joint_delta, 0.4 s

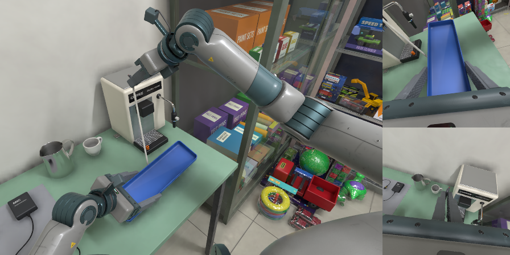R joints 72 -11 -54 84 -136 79 21, 661 304 346, 43 62 -66, 82 -57 -1, 6. L joints -12 38 2 128 -128 55 -31, 518 285 47, 68 -46 -58, -67 -70 -23, 100. Torso joints 734. Camera 62 185 648, 78 -7 -62, -6 -100 3

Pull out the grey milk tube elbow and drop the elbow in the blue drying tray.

R549474511448523512492494 L481476487552353492464490
